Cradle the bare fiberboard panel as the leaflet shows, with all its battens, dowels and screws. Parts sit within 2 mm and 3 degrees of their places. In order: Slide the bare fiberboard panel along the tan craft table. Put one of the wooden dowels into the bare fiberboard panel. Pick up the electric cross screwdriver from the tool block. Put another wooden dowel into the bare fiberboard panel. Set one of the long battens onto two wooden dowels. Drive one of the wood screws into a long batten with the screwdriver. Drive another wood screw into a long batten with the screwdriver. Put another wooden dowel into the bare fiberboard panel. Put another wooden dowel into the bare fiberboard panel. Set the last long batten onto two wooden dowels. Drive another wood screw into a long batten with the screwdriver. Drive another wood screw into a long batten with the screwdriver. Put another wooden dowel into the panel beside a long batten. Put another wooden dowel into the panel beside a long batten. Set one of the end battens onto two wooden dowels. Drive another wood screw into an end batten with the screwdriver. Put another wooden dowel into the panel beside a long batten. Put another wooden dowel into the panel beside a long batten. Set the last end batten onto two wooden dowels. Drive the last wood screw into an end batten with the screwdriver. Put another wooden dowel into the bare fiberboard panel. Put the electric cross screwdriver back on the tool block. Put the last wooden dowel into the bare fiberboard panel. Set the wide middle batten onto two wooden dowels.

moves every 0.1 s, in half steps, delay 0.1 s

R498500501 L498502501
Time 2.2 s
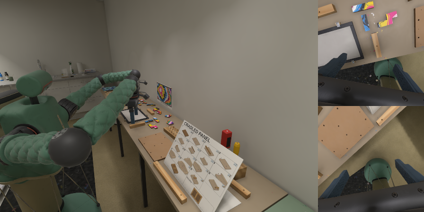C521 R459605478500600500497500400110e427568363 L448615600500600500497500400110e347587678

B502497503
B507490510
B515480520
B523470530
L502502499 B529462538
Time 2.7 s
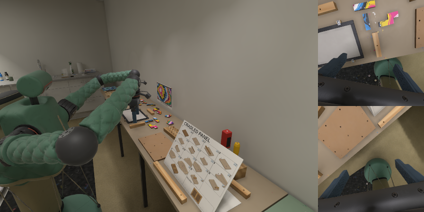C521 R463604479500600500501500400110e433568362 L447615601500600500501500400110e345586675

B534455545
B537452548
B538452551
B538453550
B535454547
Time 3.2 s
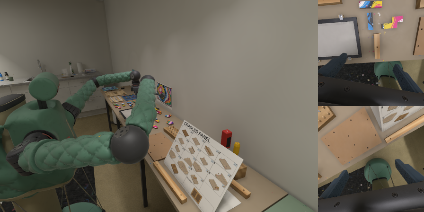C521 R483606485499600499517500402110e468568361 L447617602499600500517500402110e332586658

B530459541
R504500493 B524467532
B518477523
B511486513
hold
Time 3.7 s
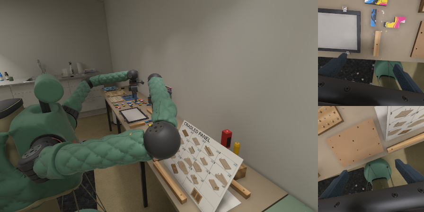C521 R493605488500600500529500404110e497569364 L443616600500600500529500404110e326584642

hold
hold
hold
hold
hold
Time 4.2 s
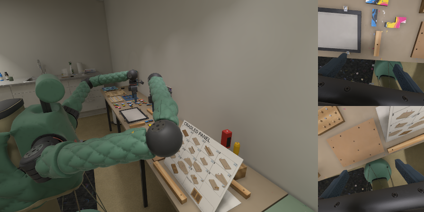C521 R492605489500600500529500404110e499569364 L442616600500600500529500404110e325584640

hold
hold
hold
R520494484 L509508475500498500460
R547490469 L524520449
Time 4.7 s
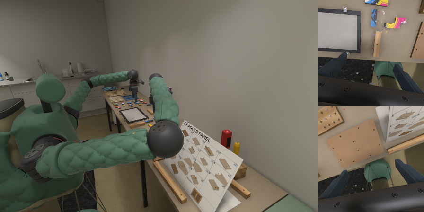C521 R493605489500600500530500404110e499569364 L443616600500600500530500404110e325584640

R575488452500498500500 L539532423500498500500
R589484446 L545538407500496500500e575446488
R595482443500498500500 L546544401500494500500e585442484
R595480443500498500500 L546542401501494498500e595444479
R594480442 L546544401e601452478
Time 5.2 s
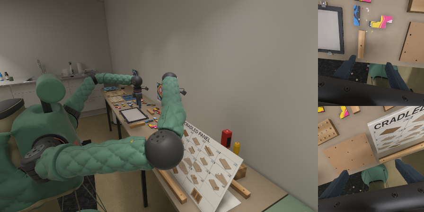C521 R514602477499600500531500405110e498572355 L454626580499600500533501406070e340573638

R595480443501498498500 L547544401498496499500e607454473
R598482443501496498500 L548544400498494499500e613458467
R600488447 L548544400498494499500e616464462
R601494452 L548544402500496500500e619470459
R604502459498498499500 L549544401498496499500e623476452
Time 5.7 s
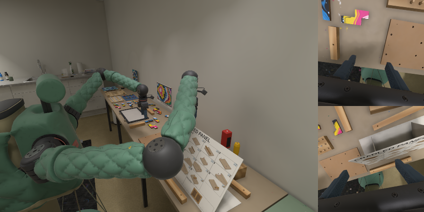C521 R540598464499600500533501406110e497575349 L467638555499600500537500407070e365561631

R605512469498496499500 L548544402499494497500e621480448
R604520478 L547542401e620486443
R604528488501498498500 L547542401500496500500e622494439
R604536495 L548544402498496499500e622500432
R600542504499498497500 L547544404498494499500e616502431
